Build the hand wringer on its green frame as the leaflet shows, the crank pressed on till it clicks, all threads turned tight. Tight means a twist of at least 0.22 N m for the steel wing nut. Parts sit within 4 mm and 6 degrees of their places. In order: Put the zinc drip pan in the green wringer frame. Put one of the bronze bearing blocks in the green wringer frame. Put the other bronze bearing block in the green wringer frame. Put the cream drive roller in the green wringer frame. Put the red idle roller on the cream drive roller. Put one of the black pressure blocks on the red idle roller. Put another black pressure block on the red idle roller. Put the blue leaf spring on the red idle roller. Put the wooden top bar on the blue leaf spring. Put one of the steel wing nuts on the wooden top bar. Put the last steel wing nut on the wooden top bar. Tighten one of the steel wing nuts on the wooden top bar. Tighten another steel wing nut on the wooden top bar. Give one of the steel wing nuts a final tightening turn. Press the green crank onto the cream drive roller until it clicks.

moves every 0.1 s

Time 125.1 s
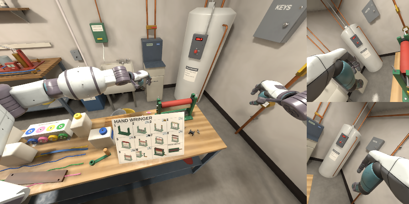C544 R641593359519588543535453581023t522528653i522589655m509554592e662594211 L482610411516592535449538423030t522468653i534418654m509417654e363563311

L447503502498489501500t501487497i499507498m500506498e477494475
L447504502497489500500t499500500i500501500m499500500e478494475
L447505502497489500500t500502501i500498501m500499501e479494475
L447504503498490500500e480493475
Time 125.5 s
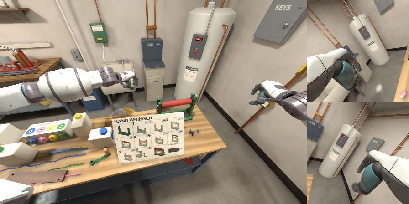C544 R641593359519588543535453581023t522528653i522589655m509554592e662594211 L459612412511594533463535414025t521465653i533420654m509419654e353560300

L446504502498490500500e481492475
L446505502497489500500
L447503502498489499500
L447504502499489499500
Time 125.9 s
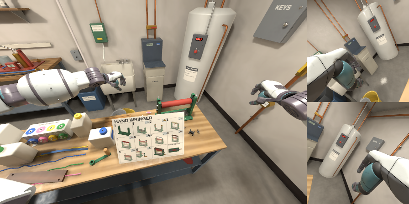C544 R641593359519588543535453581023t522528653i522589655m509554592e662594211 L435613412507595532478532408028t522466653i533418655m509418655e346557289

L446505502501489500500
L446504502502490500500
L447504501503490499500
L454504501503491499500
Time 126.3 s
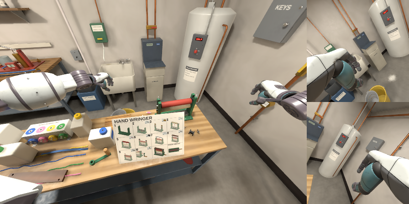C544 R641593359519588543535453581023t522528653i522589655m509554592e662594211 L411615412503594535493535407028t522466653i533418655m509418655e340555278

L464504501503492500500e493493486
L478502501
L492500501
L499500500500499501500
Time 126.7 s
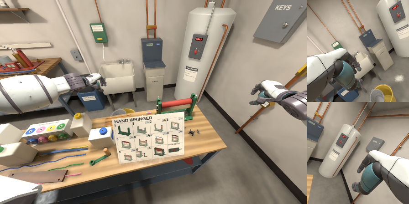C543 R641593359519588543535453581023t522528653i522589655m509554592e662594211 L401616413501593537499537407028t522466653i533418655m509418655e338553274

hold
hold
hold
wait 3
L500499501
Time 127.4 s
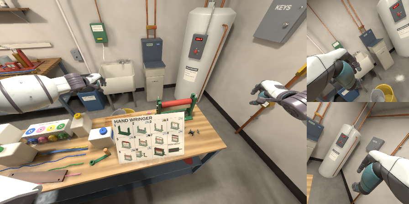C544 R641593359519588543535453581023t522528653i522589655m509554592e662594211 L401616412500593537500537407028t522466653i533418655m509418655e338553274

hold
L500500500
hold
hold
B500497504
